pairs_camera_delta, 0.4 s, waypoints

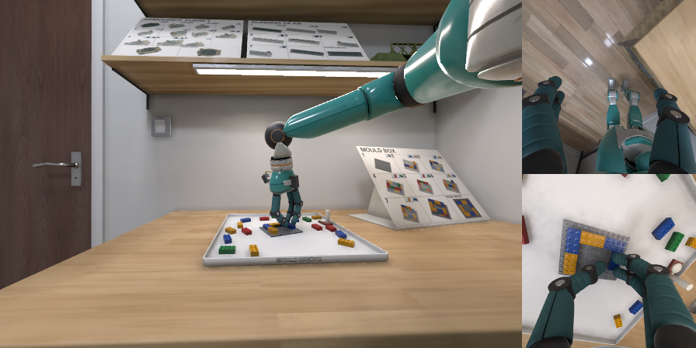R 75 131 490, 13 97 18, 73 -22 64, 8, tips 0 -13 144, 12 13 145, -12 13 145. L -377 -58 59, 0 100 0, 70 0 72, 126, tips 0 75 145, 12 -74 147, -12 -74 147. Base. Head -46 0. Camera 161, 0 -100 0

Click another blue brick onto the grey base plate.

R: position x=+1 y=+19 z=+0 rotation rx=-3.9 ry=+0.4 rz=-3.0 grip=+6 thumb thumb_x=+0 thumb_y=-3 thumb_z=+2 index index_x=+0 index_y=+2 index_z=+0 middle middle_x=+0 middle_y=+3 middle_z=+3 | L: position x=+0 y=+0 z=+0 | base forward=+0 left=+0 turn_left=+0.0 | head pan=+0.1 tilt=+0.0
